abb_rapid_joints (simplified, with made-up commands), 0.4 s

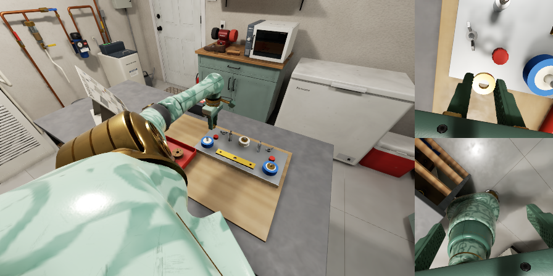R joints 79 46 -80 124 -139 117 -142, 374 -172 163, 0 0 -100, 0 -100 0, 110. L joints 23 61 -1 66 96 -116 -39, 390 637 76, 1 0 -100, -84 -55 -1, 29. Torso joints 391. Base. Head 64 42. Camera 85 75 574, 32 66 -68, 90 -44 0
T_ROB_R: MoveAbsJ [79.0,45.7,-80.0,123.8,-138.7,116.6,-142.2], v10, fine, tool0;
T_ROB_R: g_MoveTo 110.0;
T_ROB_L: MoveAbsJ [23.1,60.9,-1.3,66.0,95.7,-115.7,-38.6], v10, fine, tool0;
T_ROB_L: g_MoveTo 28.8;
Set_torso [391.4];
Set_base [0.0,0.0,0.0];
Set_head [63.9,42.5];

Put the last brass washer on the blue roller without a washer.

T_ROB_R: MoveAbsJ [79.0,45.6,-80.1,123.7,-138.7,116.6,-142.2], v10, fine, tool0;
T_ROB_L: MoveAbsJ [-7.8,68.6,19.6,92.6,110.1,-119.1,-20.9], v400, fine, tool0;
T_ROB_L: g_MoveTo 0.8;
